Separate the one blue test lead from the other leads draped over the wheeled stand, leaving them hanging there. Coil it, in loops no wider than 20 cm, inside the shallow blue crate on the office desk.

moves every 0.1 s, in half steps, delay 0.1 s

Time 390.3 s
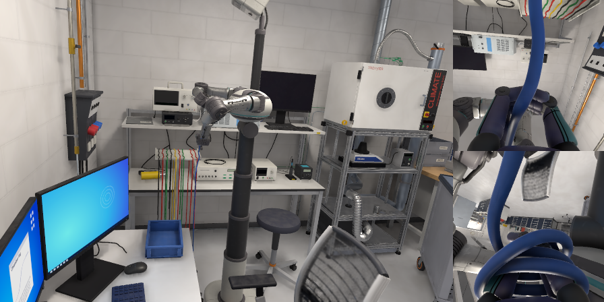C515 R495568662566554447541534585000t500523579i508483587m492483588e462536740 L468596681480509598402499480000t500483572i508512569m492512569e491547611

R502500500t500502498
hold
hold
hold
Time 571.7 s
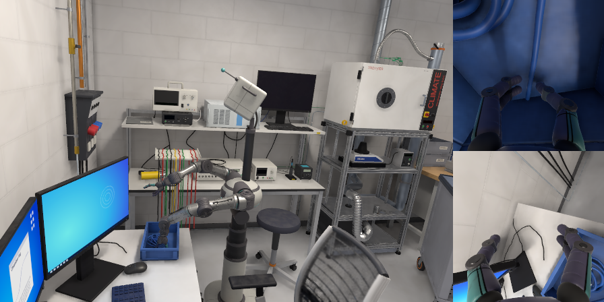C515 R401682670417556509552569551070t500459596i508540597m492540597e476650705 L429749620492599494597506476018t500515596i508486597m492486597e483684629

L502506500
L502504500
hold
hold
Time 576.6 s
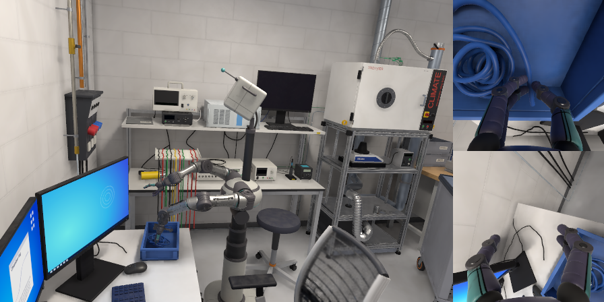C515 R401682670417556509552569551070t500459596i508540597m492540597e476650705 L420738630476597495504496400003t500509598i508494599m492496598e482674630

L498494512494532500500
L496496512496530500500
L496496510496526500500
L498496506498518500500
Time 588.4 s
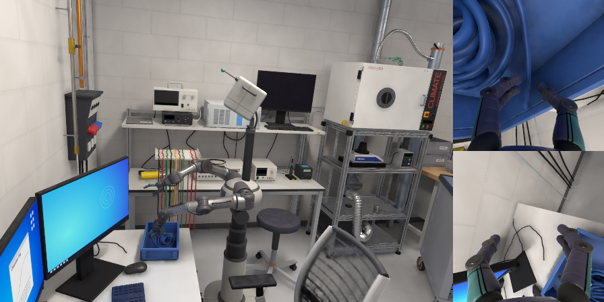C515 R401682670417556509552569551070t500459596i508540597m492540597e476650705 L411741643459591508434477428021t500516596i508485597m492484597e482685638

hold
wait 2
Lt500497500i500502500m500502500
L502498500t500494500i500505500m500506500
Li500505500
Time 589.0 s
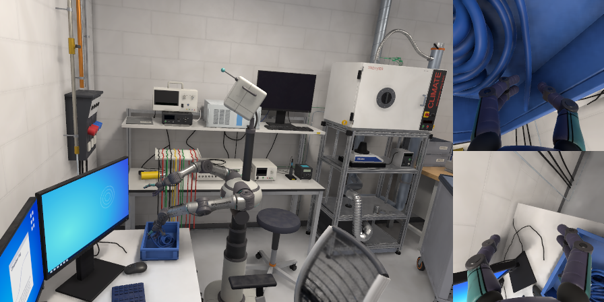C515 R401682670417556509552569551070t500459596i508540597m492540597e476650705 L411741643459591507435476428020t500516596i508485597m492484597e482685638

Lt500494500i500505500m500506500
Lt500494500i500505500m500506500
Lt500494500i500505500m500506500
Lt500494500i500506500m500506500
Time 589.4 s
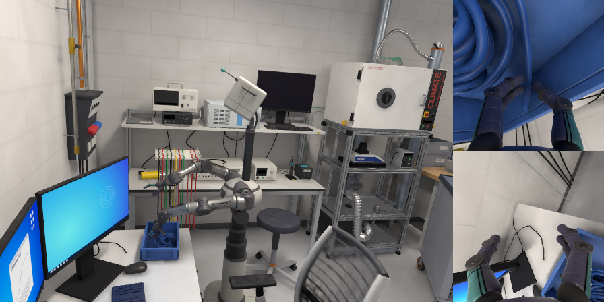C515 R401682670417556509552569551070t500459596i508540597m492540597e476650705 L411741643459591507435476428006t500508596i508490597m492491597e482684638

Lt500494499i500506499m500507499
L502498496502494498500t500492499i500507499m500508499
L506498490502488498500t500496499i500508499m500509499
L508498482504482496500t500496498i500508499m500510498
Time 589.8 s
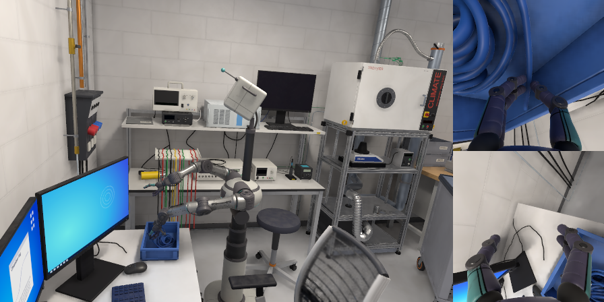C515 R401682670417556509552569551070t500459596i508540597m492540597e476650705 L411741643459591507437477426004t500508598i508492598m492492599e482684638

L512496476506474492500i500510498m500505497
L514496474508468490500t500489496i500507497m500509496
L514496472508466492500t500482492i500510494m500513494
L516498472508466492500t500477488i500515491m500518491
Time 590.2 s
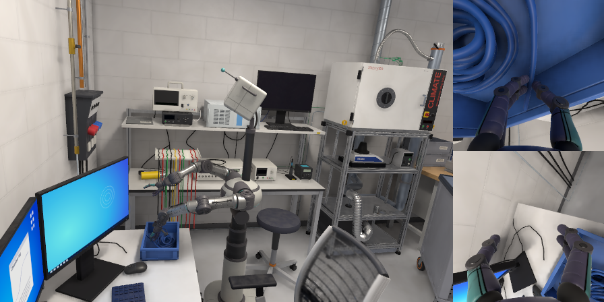C515 R401682670417556509552569551070t500459596i508540597m492540597e476650705 L414741637463593503452484414004t500509598i508495599m492494599e482681634

L516498476508466492500t500476486i500517490m500519490
L516498480506464494500i500517491
L516498482506464494500
L516498482506466494500
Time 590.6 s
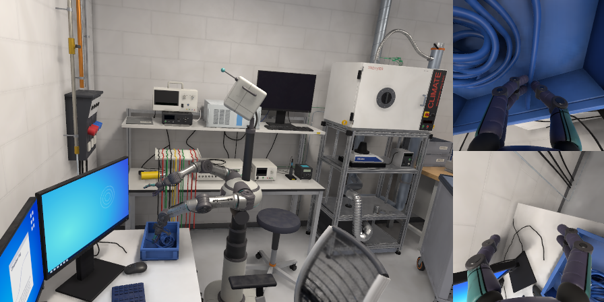C515 R401682670417556509552569551070t500459596i508540597m492540597e476650705 L418741632469595498480492402003t500508598i508494599m492494599e482677631

L516498482504466496500
L516500484504464496500
L516498486506464496500e504490486
L518498488506466496500e504486490
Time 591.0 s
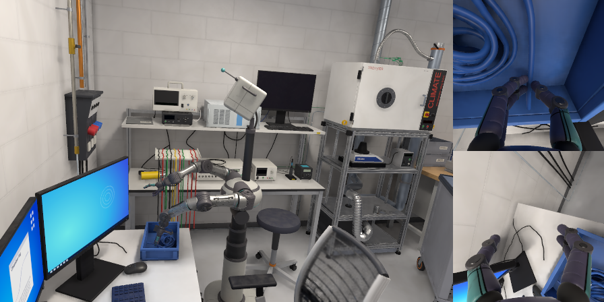C515 R401682670417556509552569551070t500459596i508540597m492540597e476650705 L421740628473596494507496400003t500508598i508494599m492495599e483674628

L520498488504466496500e502484492
L520498490504464496500e502484494
L518498490504464496500e502486498
L520500492504466496500e500486502
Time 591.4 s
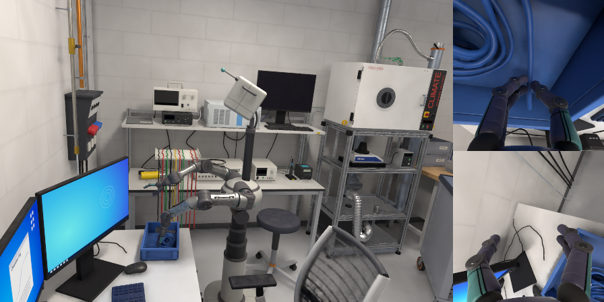C515 R401682670417556509552569551070t500459596i508540597m492540597e476650705 L425740626477597491530498405003t500508598i508494599m492495599e483671627

L520500492502466498500
L518498494502464498500
L518498496502464498500
L520500498502466498500
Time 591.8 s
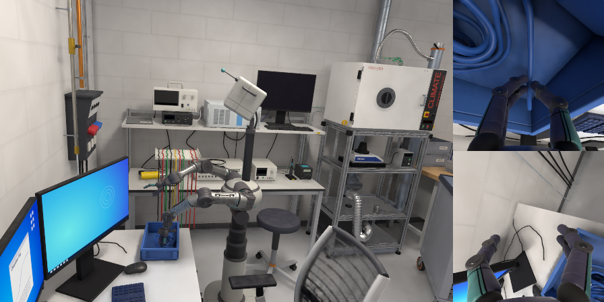C515 R401682670417556509552569551070t500459596i508540597m492540597e476650705 L430740624482598487557499418003t500508598i508494599m492495599e483667628

L518500500502468498500
L514498500502476500500
L508498500502486500500
L504500500500494500500
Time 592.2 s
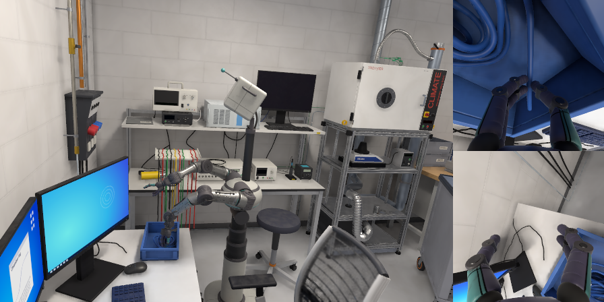C515 R401682670417556509552569551070t500459596i508540597m492540597e476650705 L433740624486598485571500430003t500508598i508494599m492495599e483664629

L502500500500498500500
hold
hold
L500498500500506500500
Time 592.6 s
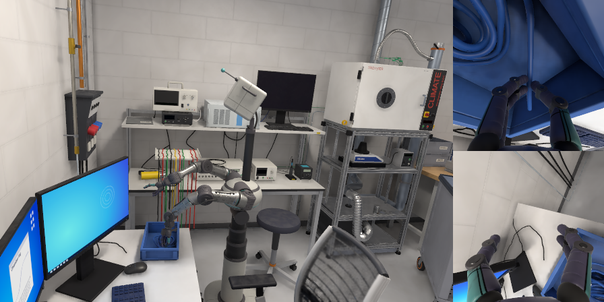C515 R401682670417556509552569551070t500459596i508540597m492540597e476650705 L433740624486598485572500431003t500508598i508494599m492495599e483664629

L500498500500512498500
L500500500498522496500
L500500500498530496500
L500498500500534496500
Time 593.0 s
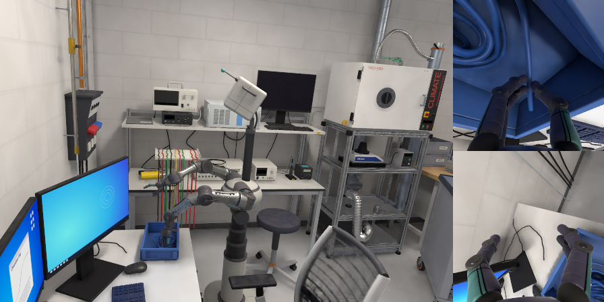C515 R401682670417556509552569551070t500459596i508540597m492540597e476650705 L433740624486598486563498422003t500508598i508494599m492495599e483665629

L502498500498536494500
L502500500498536494500
L500500500498536494500
L500500498498536494500
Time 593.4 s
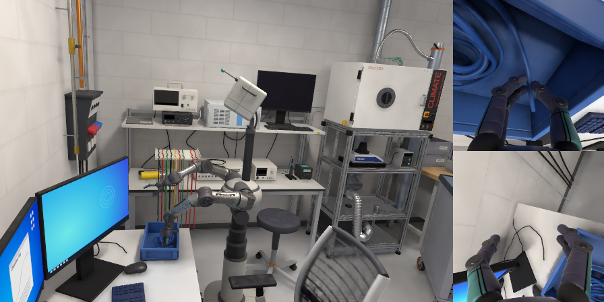C515 R401682670417556509552569551070t500459596i508540597m492540597e476650705 L433740624486598489540495408003t500508598i508493599m492496598e484665626

L502500498498536494500
L500498500500536496500
L500498500500536496500
L502500500498538496500
